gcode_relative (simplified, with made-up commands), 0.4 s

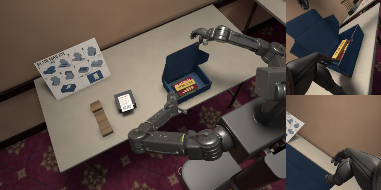R 637 -110 1114, 24 20 -95, 97 3 25, 36, tips 13 15 104, 18 64 105, 3 64 105, -11 64 102, -23 66 92. L 471 113 845, 17 -12 -98, -80 56 -21, 81, tips 13 11 103, 18 -89 104, 4 -90 105, -11 -90 102, -23 -88 86. Base. Camera -85 491 2112, 48 -15 -87, -45 -89 -9

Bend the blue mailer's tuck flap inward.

T1 G91 G1 X0.5 Y0.1 Z-1.6 A0.1 B0.3 C0.0 S35.1
T1 M100 (thumb) -0.1 1.7 0.0
T1 M100 (index) 0.0 -1.4 0.1
T1 M100 (middle) 0.0 -1.2 -0.7
T1 M100 (ring) 0.0 -1.4 0.0
T1 M100 (little) 0.0 -1.4 0.0
T2 G91 G1 X0.0 Y0.0 Z0.0 A0.0 B0.0 C0.0 S73.0
